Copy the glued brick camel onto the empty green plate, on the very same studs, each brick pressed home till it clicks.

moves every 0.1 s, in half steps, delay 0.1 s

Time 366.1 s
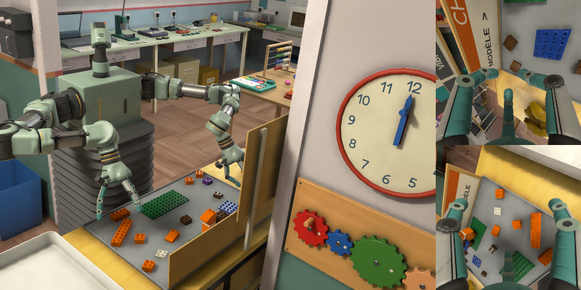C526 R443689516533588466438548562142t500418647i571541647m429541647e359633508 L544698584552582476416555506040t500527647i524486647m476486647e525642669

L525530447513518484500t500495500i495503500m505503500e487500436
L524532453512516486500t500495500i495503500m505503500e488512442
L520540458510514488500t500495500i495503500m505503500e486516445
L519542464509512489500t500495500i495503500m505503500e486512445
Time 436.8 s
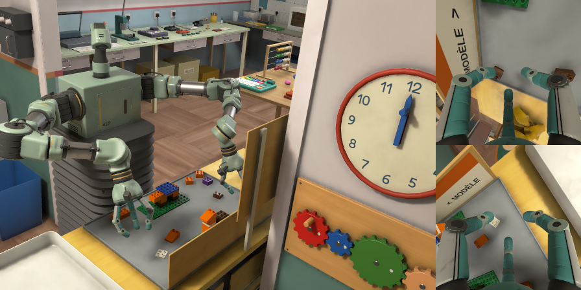C526 R455696502532588465410540518059t500463647i533519647m467519647e367631508 L542708586537592486407537502045t500532647i527484647m476486646e524634663

L556504506509516487500t500494500i495503500m504502500
L554506505508514488500t500494500i495503500m504502500
L552506505508512488500t500494500i495503500m504502500
L549508506505510489500t500494500i495503500m504502500
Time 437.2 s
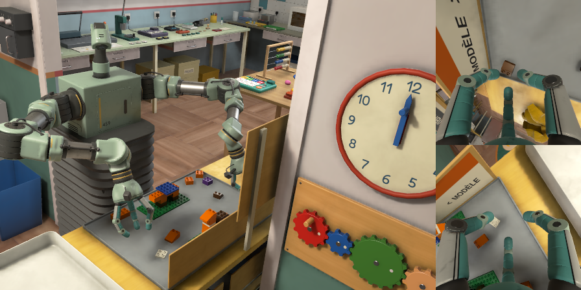C526 R455696502532588465410540518059t500463647i533519647m467519647e367631508 L552709587542590487411543512032t500524647i521488647m480489647e523634662

L547508505505510489500t500494500i495503500m504503500
L543510504506510492500t500494500i495503500m504503500
L536510504506508492500t500494500i495503500m504503500
L524512504503506495500t500494500i495503500m504502500
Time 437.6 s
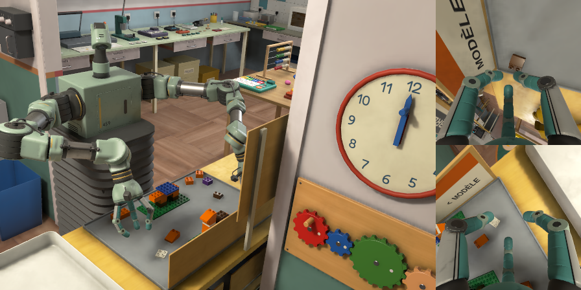C526 R455696502532588465410540518059t500463647i533519647m467519647e367631508 L559710587546588487414547517021t500518647i516491647m484491647e523636662

L515514503503504495500t500494500i495503500m505502500
L511516502502504497500t500495500i495503500m505502500
L508516503i495502500m505503500
L505512503501502498500t500493496i491505495m509505495
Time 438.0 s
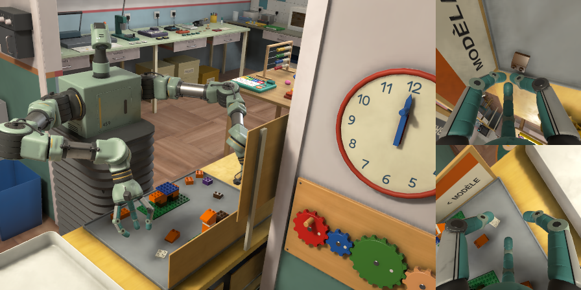C526 R454696502532588465410540518059t500463647i533519647m467519647e367631508 L562714587548587488415549521006t500510647i510494647m490494647e523638661

L502506504t500499500i498501500m502501500
hold
L499498502
L499498502
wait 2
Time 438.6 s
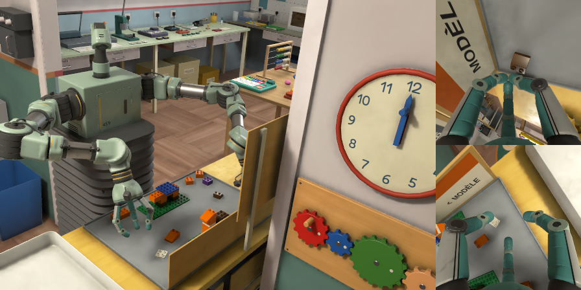C526 R455696502532588465410540518059t500463647i533519647m467519647e367631508 L563715588548587488416549521003t500509647i508495647m492495647e523639660

hold
hold
L497496501
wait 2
L503502507
L508508510
L508518513
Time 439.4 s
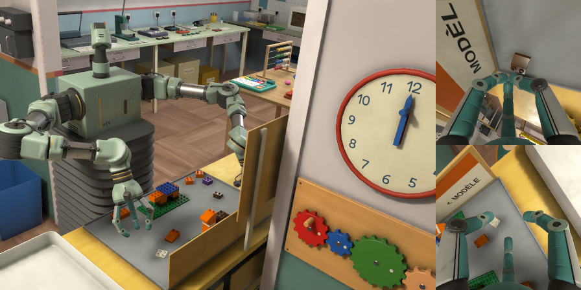C526 R454696502532588465410540518059t500463647i533519647m467519647e367631508 L563715588548587488416549521003t500509647i508495647m492495647e523639661

L506520509
L501520506
L499514502
hold
